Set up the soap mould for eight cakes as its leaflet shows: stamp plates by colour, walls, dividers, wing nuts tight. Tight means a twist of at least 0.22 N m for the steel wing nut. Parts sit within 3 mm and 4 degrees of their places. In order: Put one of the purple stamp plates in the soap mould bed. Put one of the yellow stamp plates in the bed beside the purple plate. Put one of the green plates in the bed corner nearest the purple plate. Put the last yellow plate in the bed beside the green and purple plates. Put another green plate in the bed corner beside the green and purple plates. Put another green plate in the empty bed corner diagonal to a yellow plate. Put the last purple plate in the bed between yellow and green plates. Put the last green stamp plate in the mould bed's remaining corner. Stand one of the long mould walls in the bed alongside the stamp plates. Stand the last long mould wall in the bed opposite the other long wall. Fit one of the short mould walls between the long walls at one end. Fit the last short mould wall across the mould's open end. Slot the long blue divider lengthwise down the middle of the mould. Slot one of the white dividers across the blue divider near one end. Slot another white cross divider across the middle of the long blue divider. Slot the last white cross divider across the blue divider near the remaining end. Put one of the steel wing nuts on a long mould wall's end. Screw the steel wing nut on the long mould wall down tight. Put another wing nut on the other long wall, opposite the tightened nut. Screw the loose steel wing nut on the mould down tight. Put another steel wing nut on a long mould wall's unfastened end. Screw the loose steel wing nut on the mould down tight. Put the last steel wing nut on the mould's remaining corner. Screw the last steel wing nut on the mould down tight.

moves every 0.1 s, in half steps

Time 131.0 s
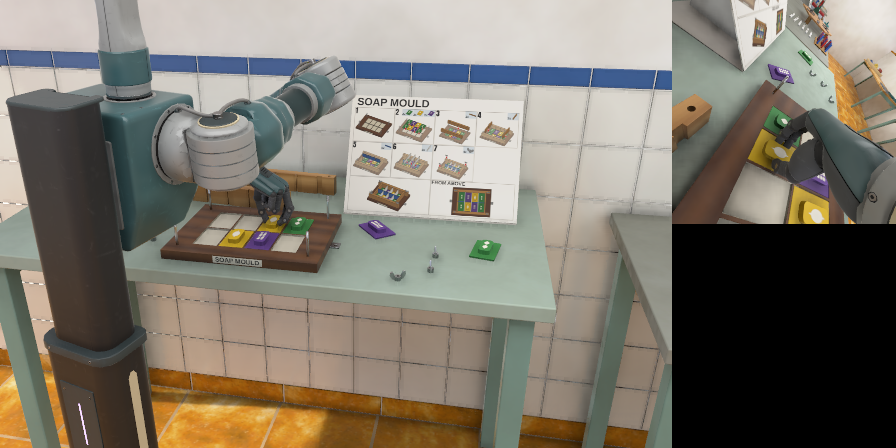C525 R463658604502600499597498475021t515527624i524563626m506564625r489543556l478542551e493571567

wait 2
Rt502513497i498492498m500495498
Rt501504499i499497499m500498499
Rt500499500i500501500m500501500
Rt500499500m500501500
Rt500498500i500502500m500502500
Rt500498500i500502500m500503500
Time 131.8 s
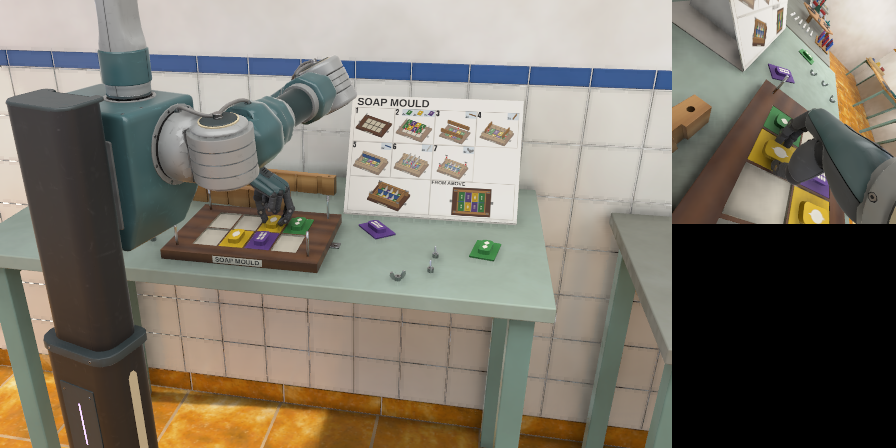C525 R463658604501600499597498475025t515525625i524565626m506566625r489543556l478542551e494571566

Rt500496500i500505500m500504500
Rt500497500
Rt500499500i500505500
hold
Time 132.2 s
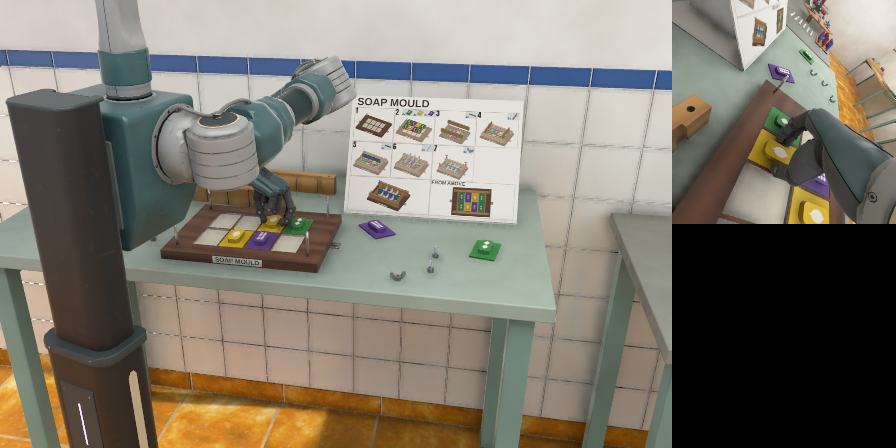C525 R463658604501600499597498475032t514522625i524569626m506569625r489543556l478542551e494571566

R498498500t501499500i500506499m500502500r500499502l500499501
R498486500t501495500i500511499m500506500r500499504l500498504
R502472498i500507499m500506500r500498508l501497504
R517454493t500497500i500502500l501499505
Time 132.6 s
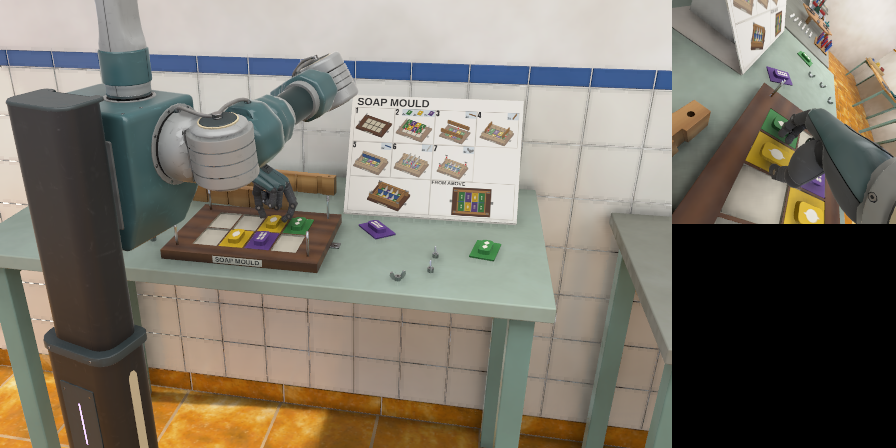C525 R464654604501600499597498475043t515518625i524578625m506575625r490540561l478539555e495570566

R540446489i500498500r500500504
R578460481500502500500i500498500r500500502l500500503
R608484476500504500500r500500502l501499502
R622498472500506500500i500499500l500500502
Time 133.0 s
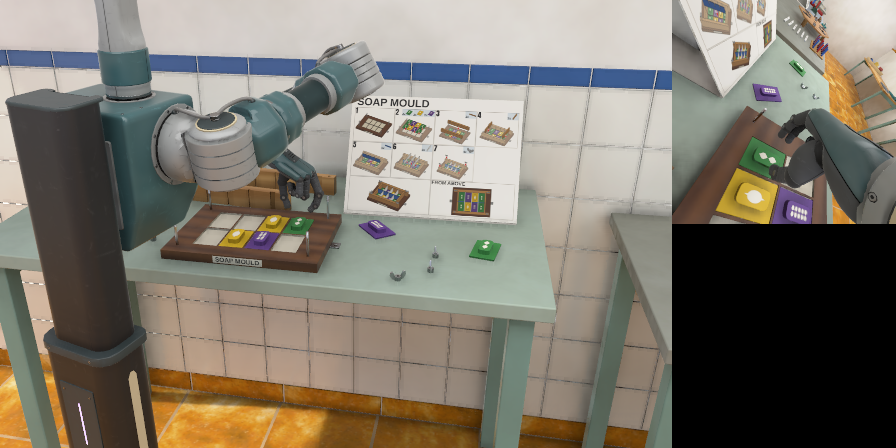C525 R482647600501600499596499473043t515518625i524576625m506576625r490540565l479539558e506563557

R625498471500506500500l501500502
R623498470500504500500r500500501
R620498472500504500500
R620498472500506500500
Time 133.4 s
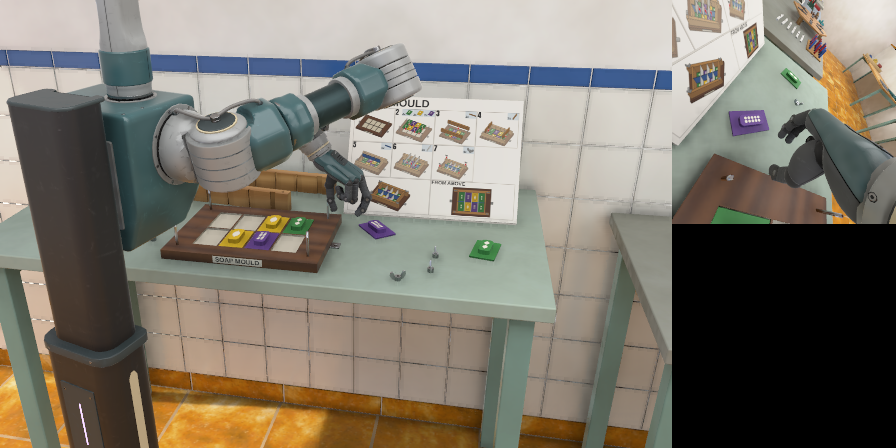C525 R508647594500600499595500470043t515518625i524576625m506576625r490540566l479539560e522562542

R622498472
R622498472500504498500
R623498470500506498500
R621498470e535520435
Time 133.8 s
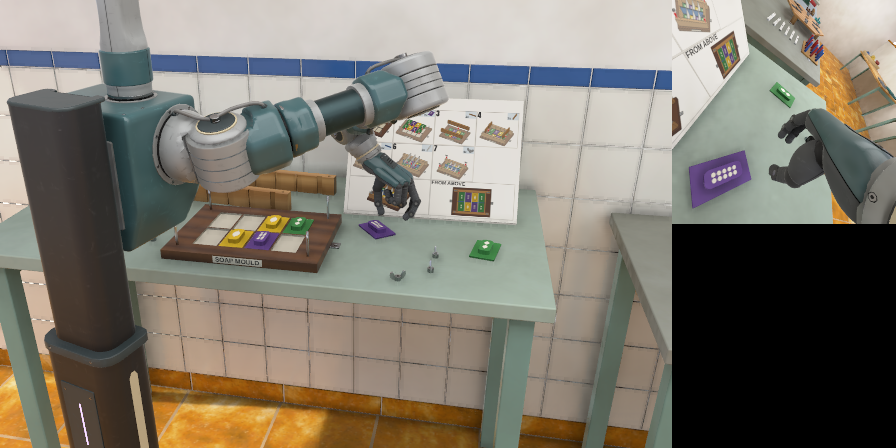C525 R535647587500600499594500466043t515518625i524576625m506576625r490540566l479539560e531562527

R621498470502504498500e530522440
R623500470502506498500e523518449
R622498472e520528453
R620498472500504500500e517532460
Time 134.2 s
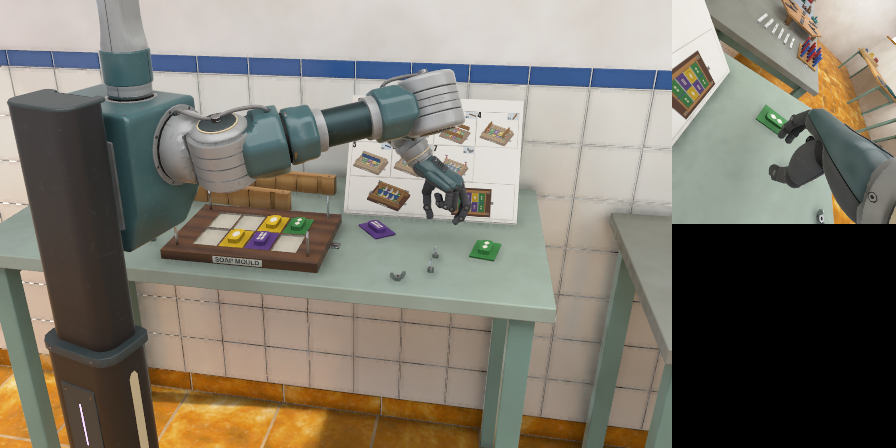C525 R561648582499600499593500463043t515518625i524576625m506576625r490540566l479539560e536567515

R617500471500506500500
R597512476
R572528482500502498500
R540534491500502498500
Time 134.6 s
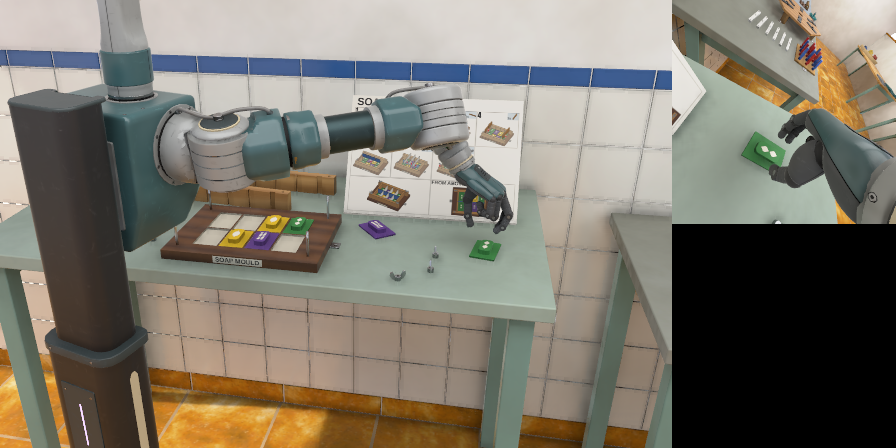C525 R580652577499600499592501460043t515518625i524576625m506576625r490540566l479539560e538571511

R513530496
R498516500
hold
hold
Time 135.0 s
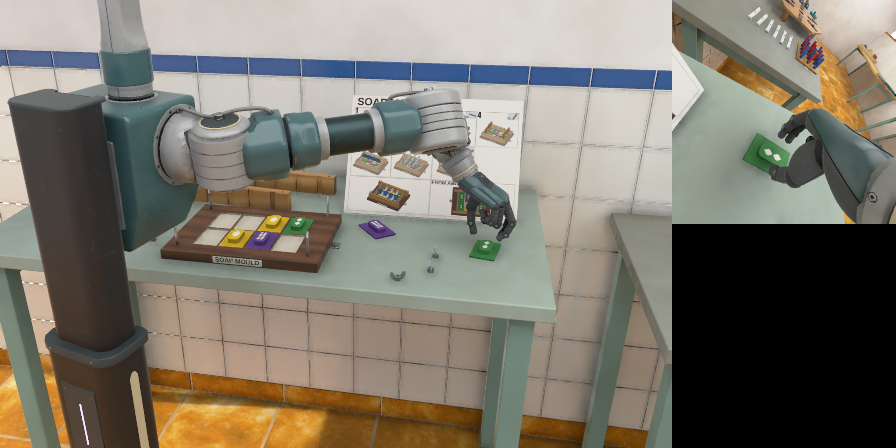C525 R581655577499600499592500460043t515518625i524576625m506576625r490540566l479539560e538574512

hold
R496514499
R496528499
R496534499
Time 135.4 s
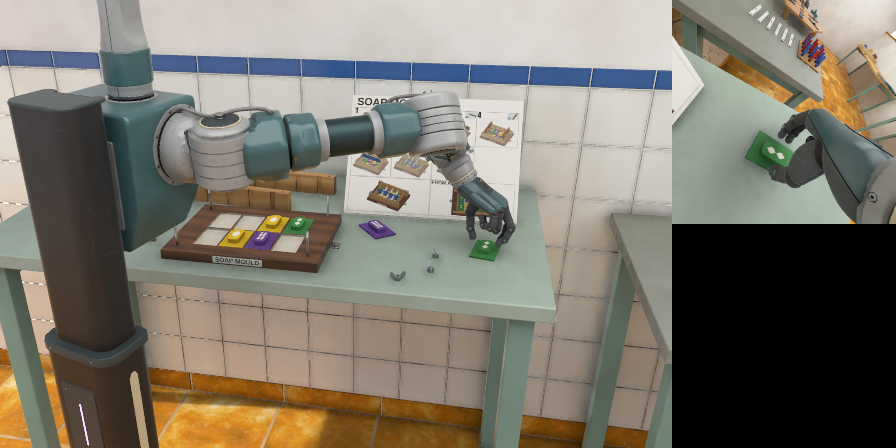C525 R581659577499600499592500460043t515518625i524576625m506576625r490540566l479539560e538575513

R496528499t500503500i500498500m500497500
R496516497t500505500i500495500m500495500
Rt500505500m500495500
Rt500505500i500496500m500495500
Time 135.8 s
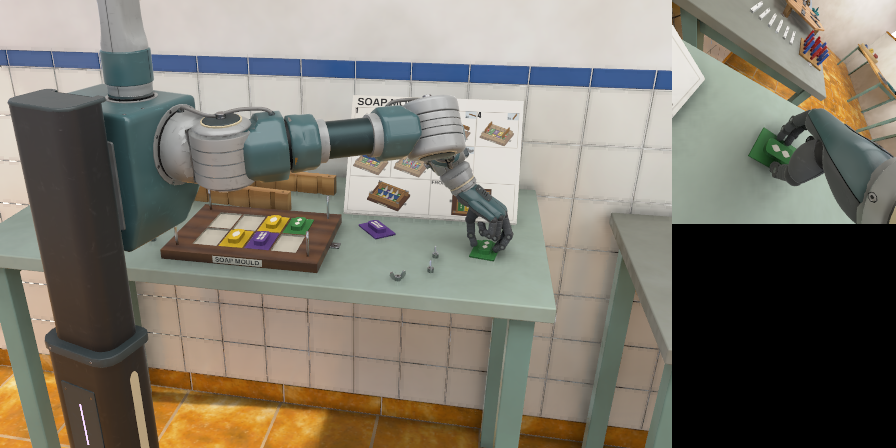C525 R581662577499600499592500460034t515522625i524571625m506571625r490540566l479539560e538577514

Rt500505500i500496500m500495500
Rt500505500i500496500m500495500
Rt500505500i500496500m500495500
Rt500505500i500496500m500495500
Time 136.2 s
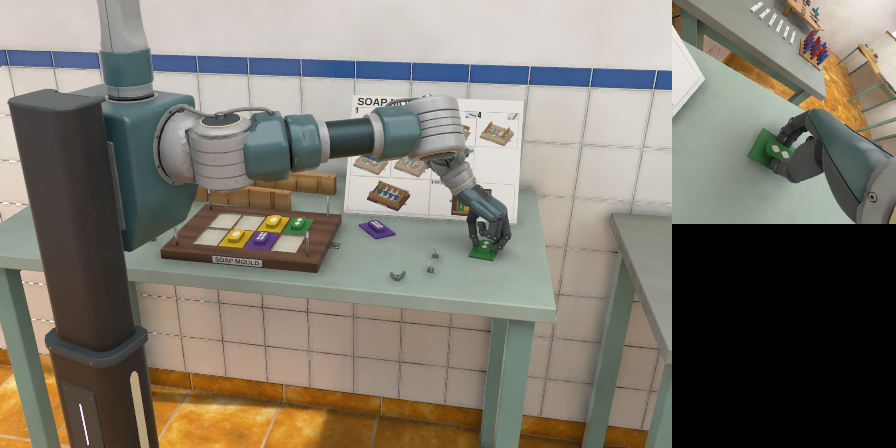C525 R581662577499600499592500460024t515527625i524567625m506566626r490540566l479539560e538577514

Rt500500499i500496500m500500499
Rt500500499i500498500m500500499
Rt500508498m500496498r500500499l500500499
Rt501515497i499496499m500493498r500500497l500500497
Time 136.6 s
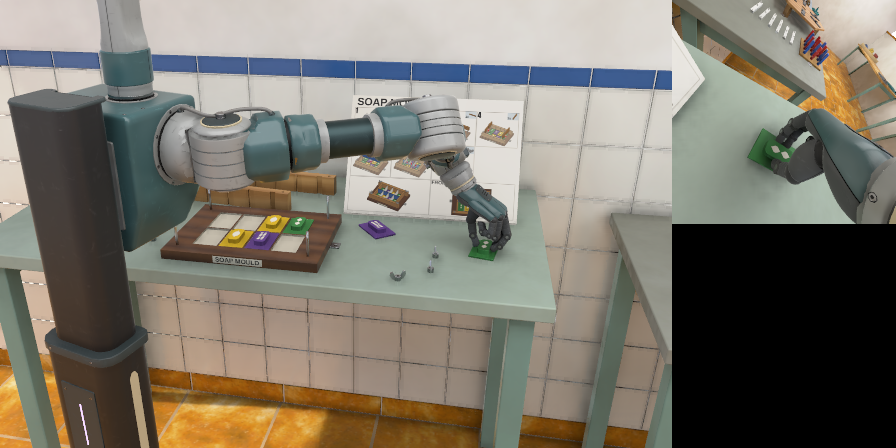C525 R581662577499600499592500460023t515527624i524565626m506565625r490540566l479539559e538577514

Rt501519495i499494498m500491497l501500497
R496486499r500500497
R496470499t501516496i499493498r500500497l501501497
R488444498m499491497
